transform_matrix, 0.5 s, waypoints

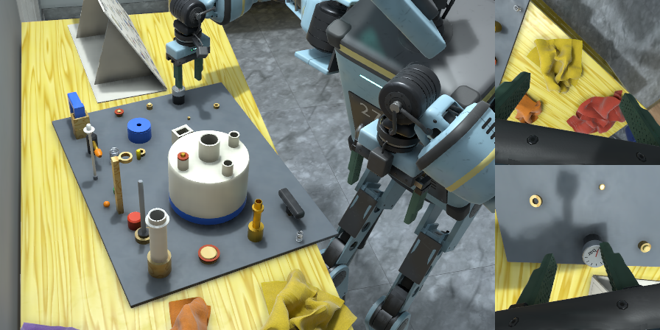R 199 -592 904, 0 1 -100, 100 -3 0, 54. L 400 161 1162, 0 0 -100, 0 100 0, 110. Base. Camera 1127 541 1911, -54 -52 -67, -73 68 6
right matrix: 0.029 1.000 0.001 0.199 1.000 -0.029 0.008 -0.592 0.008 0.001 -1.000 0.904; gripper: 0.054
left matrix: -1.000 0.000 -0.002 0.400 0.000 1.000 -0.003 0.161 0.002 -0.003 -1.000 1.162; gripper: 0.110
base: 0.000 0.000 0.000

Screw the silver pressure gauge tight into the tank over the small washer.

right matrix: 0.029 1.000 0.004 0.205 1.000 -0.029 0.002 -0.598 0.002 0.004 -1.000 0.906
left matrix: -1.000 0.000 0.000 0.400 0.000 1.000 -0.004 0.161 0.000 -0.004 -1.000 1.162
